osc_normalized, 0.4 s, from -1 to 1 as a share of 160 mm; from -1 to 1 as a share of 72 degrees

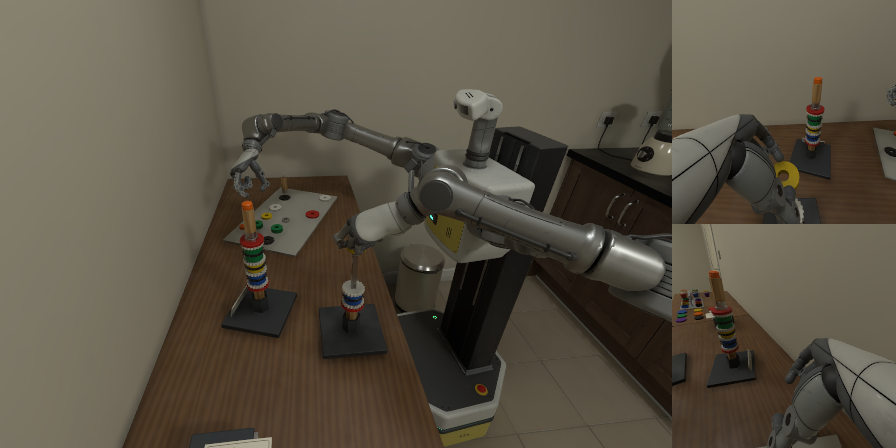R 708 -183 220, -28 42 -87, 83 56 0, 28, tips 15 20 122, 16 81 124, 7 47 80, -11 44 71. L 498 252 288, 9 -50 -86, -99 -17 0, 22, tips 15 -24 123, 17 -77 123, 7 -49 68, -11 -47 60. Base. Camera 690 834 710, -21 -83 -52, -97 23 2

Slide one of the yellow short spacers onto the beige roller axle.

[-0.047, -0.472, -0.335, 0.001, 0.004, 0.025, 0.60, -0.005, 0.016, -0.005, -0.001, -0.016, -0.002, 0.000, 0.000, 0.000, 0.000, 0.000, 0.000, 0.003, -0.023, -0.044, 0.000, 0.000, 0.000, 0.86, 0.000, 0.000, -0.008, 0.000, 0.000, 0.000, 0.000, 0.000, 0.000, 0.000, 0.000, 0.000, 0.000, 0.000, 0.000]
